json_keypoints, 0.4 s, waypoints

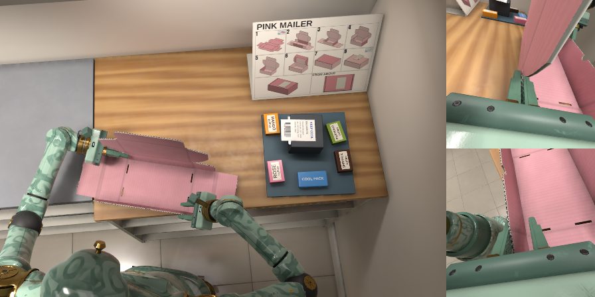R 361 -111 903, 3 71 -70, 100 -1 3, 30. L 522 113 912, -1 -95 -30, -100 2 0, 2. Base. Camera 132 -261 2306, 31 4 -95, 14 -99 1
{"right": {"points": [358.1, -195.6, 987.9, 336.6, -110.3, 902.6, 386.2, -110.7, 904.1]}, "left": {"points": [523.9, 227.2, 947.9, 511.0, 113.0, 911.8, 533.4, 112.6, 911.8]}, "base": [0.0, 0.0, 0.000]}

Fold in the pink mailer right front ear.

{"right": {"points": [343.1, -303.4, 962.1, 317.2, -202.5, 896.9, 369.9, -202.9, 896.7]}, "left": {"points": [523.3, 227.2, 947.0, 511.5, 112.8, 911.2, 531.7, 112.5, 911.3]}}
